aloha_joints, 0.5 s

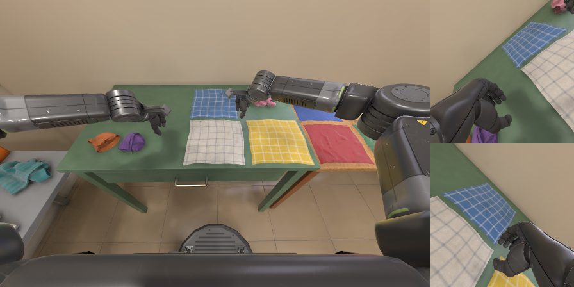R joints 91 30 -101 83 61 -54 55, 606 -116 952, 0 0 -100, 99 17 0, 32, tips 15 24 124, 21 70 125, 4 70 125, -13 71 122, -28 72 109. L joints 104 54 -116 114 54 -57 74, 492 222 965, 0 0 -100, -100 3 0, 31, tips 15 -24 124, 21 -70 125, 4 -70 125, -13 -71 121, -28 -73 110. Torso joints 332. Base. Head 0 52. Camera 76 1 1416, 60 0 -80, 0 -100 0
[1.820, 0.934, -2.033, 1.993, 0.941, -0.987, 1.288, 0.33, 0.015, -0.024, 0.124, 0.021, -0.070, 0.125, 0.004, -0.070, 0.125, -0.013, -0.071, 0.121, -0.028, -0.073, 0.110, 1.582, 0.531, -1.770, 1.447, 1.058, -0.936, 0.968, 0.33, 0.015, 0.024, 0.124, 0.021, 0.070, 0.125, 0.004, 0.070, 0.125, -0.013, 0.071, 0.122, -0.028, 0.072, 0.109, 0.332, 0.000, 0.000, 0.000, -0.001, 0.907]

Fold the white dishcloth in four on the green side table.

[1.763, 0.724, -2.010, 1.772, 0.995, -0.907, 1.234, 0.33, 0.015, -0.024, 0.124, 0.021, -0.071, 0.125, 0.004, -0.070, 0.125, -0.012, -0.071, 0.121, -0.028, -0.073, 0.110, 1.563, 0.517, -1.773, 1.431, 1.039, -0.923, 0.978, 0.33, 0.015, 0.024, 0.125, 0.021, 0.070, 0.125, 0.004, 0.070, 0.125, -0.013, 0.071, 0.122, -0.028, 0.072, 0.109, 0.332, 0.000, 0.000, 0.000, -0.001, 0.907]
